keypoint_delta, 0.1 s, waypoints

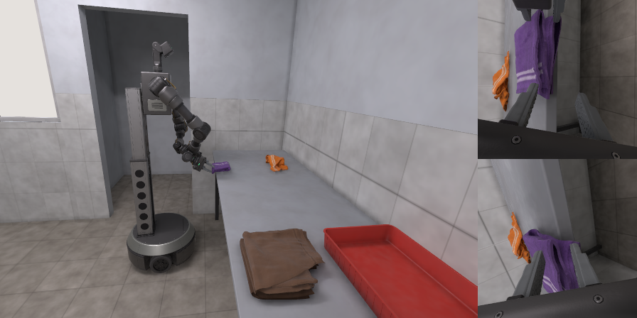R -186 614 1653, 88 46 13, -46 89 -7, 36. L -251 617 1776, 85 47 -24, -45 88 13, 52. Base. Camera 638, 1 30 95, 100 -4 0

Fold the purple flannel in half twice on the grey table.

R513500501499500503499500502 L500500501 B501500500
